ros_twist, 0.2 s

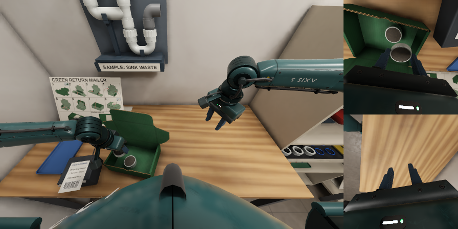R 401 -158 253, 10 4 -99, 82 56 10, 40. L 360 235 114, 21 -4 -98, 20 98 1, 55. Base. Head 0 45. Camera 111 0 585, 71 0 -71, 1 -100 0

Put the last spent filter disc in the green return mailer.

right_twist: {linear: {x: 0.000, y: 0.000, z: 0.000}, angular: {x: 0.00, y: 0.00, z: 0.00}}
right_gripper: {position: 0.040}
left_twist: {linear: {x: -0.024, y: -0.112, z: -0.004}, angular: {x: 0.02, y: -0.01, z: -0.05}}
left_gripper: {position: 0.051}
cmd_vel: {linear: {x: 0.000, y: 0.000}, angular: {z: 0.00}}
head: {pan: 0.00, tilt: 0.00}
